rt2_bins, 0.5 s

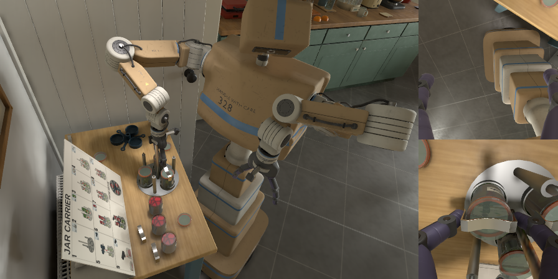R 286 -232 83, 0 0 -100, 43 90 0, 53, tips 0 -35 145, 0 35 146. L 295 196 273, 0 0 -100, -1 -100 0, 126, tips 0 75 146, 0 -74 147. Base. Camera 817 322 955, -61 -37 -70, -60 79 10

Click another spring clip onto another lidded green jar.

0 128 128 126 128 128 128 146 128 99 137 128 168 144 128 128 128 128 128 128 0 128 128 128 128 128 128 128 128 128
